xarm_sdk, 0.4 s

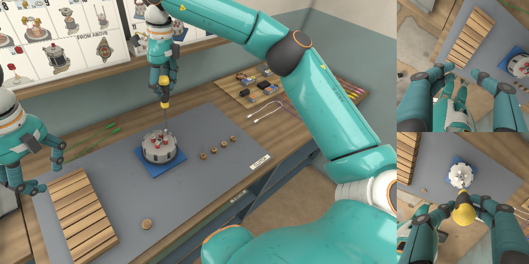R 561 -116 335, -1 -3 -100, 52 -85 2, 23, tips 0 -21 145, 12 21 146, -12 19 147. L 479 209 292, 0 0 -100, 50 -87 0, 30, tips 0 24 145, 12 -23 147, -12 -23 147. Base. Camera 130 133 692, 50 -47 -73, -60 -79 9
right.set_servo_cartesian([561.3, -116.5, 335.3, 178.8, 1.2, 31.2])
right.set_gripper_position(158)
right.move_thumb(0.0, -20.9, 145.3)
right.move_index(11.5, 20.6, 146.2)
right.move_middle(-11.5, 18.6, 146.6)
left.set_servo_cartesian([478.6, 208.7, 292.4, -179.9, 0.2, 29.7])
left.set_gripper_position(199)
left.move_thumb(0.0, 23.8, 145.2)
left.move_index(11.5, -22.8, 146.6)
left.move_middle(-11.5, -23.0, 146.8)
base.move(0.0, 0.0, 0.0)

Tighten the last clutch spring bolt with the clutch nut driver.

right.set_servo_cartesian([561.2, -116.5, 332.4, 179.9, 1.7, 63.3])
right.set_gripper_position(55)
right.move_thumb(0.0, -7.9, 141.1)
right.move_index(11.5, 10.6, 143.2)
right.move_middle(-11.5, 8.0, 142.8)
left.set_servo_cartesian([478.5, 208.8, 292.2, -179.9, 0.2, 29.7])
left.move_thumb(0.0, 23.9, 145.2)
left.move_index(11.5, -22.2, 146.5)
